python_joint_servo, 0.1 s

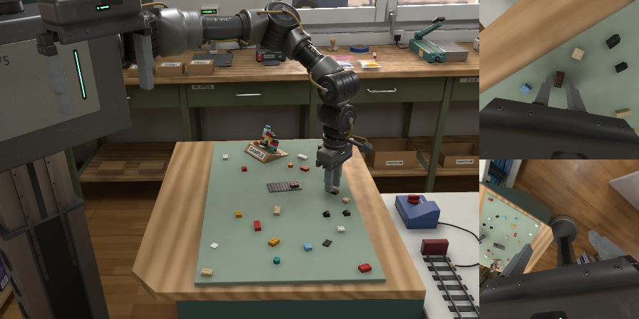R joints 153 0 -127 95 -47 60 -173, 454 -41 1362, 0 0 -100, 0 -100 0, 110. L joints 86 75 -119 84 -57 2 -79, 391 622 897, 0 0 -100, 2 -100 0, 28. Torso joints 848. Base. Camera 970 -316 1545, -63 63 -46, 72 70 -3
right.servo_j([2.672, 0.004, -2.213, 1.656, -0.815, 1.046, -3.013])
right.gripper.move(0.110)
left.servo_j([1.494, 1.307, -2.074, 1.467, -0.993, 0.039, -1.372])
left.gripper.move(0.028)
torso.move(0.848)
base.move(0.000, 0.000, 0.000)

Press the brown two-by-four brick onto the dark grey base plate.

right.servo_j([2.672, 0.004, -2.212, 1.657, -0.815, 1.045, -3.012])
left.servo_j([1.470, 1.296, -2.076, 1.452, -0.968, 0.042, -1.367])
